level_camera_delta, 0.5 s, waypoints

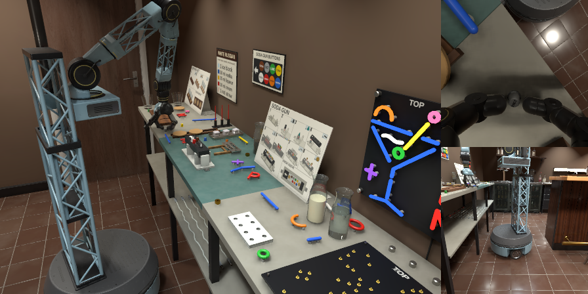R -341 641 1880, 0 100 0, -94 0 34, 20, tips 0 -23 158, 30 123 159, 0 21 160, -30 125 157. Base. Camera 1554, 0 37 93, 100 0 0

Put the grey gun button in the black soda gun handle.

R500500500499500500499t500502500i500502498m500499500r500500500 B500500500
